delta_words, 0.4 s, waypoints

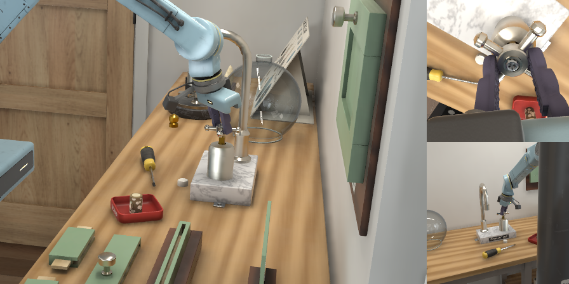R 36 421 1389, 26 95 18, 58 0 -82, 27. Base. Camera 1415, 2 32 95, 100 -6 0

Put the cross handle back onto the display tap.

R right 1 down 9 away 1 tipnear 1 cw 1 tipleft 1 close 9 B500500500
